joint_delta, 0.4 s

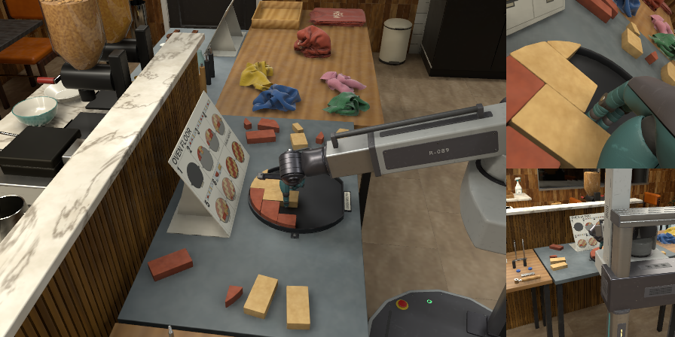R joints -12 72 92 -38 -74 99, 625 8 825, 1 0 -100, 24 -97 0, 50, tips 15 15 122, 23 80 123, 5 80 123, -8 29 65, -16 32 56. Torso joints 700. Base. Camera 311 1068 1745, 30 -75 -59, -93 -36 -2

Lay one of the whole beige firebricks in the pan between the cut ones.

R500499500500500501510t500494500i500505500m500505500r499500499l500500500 B500500500
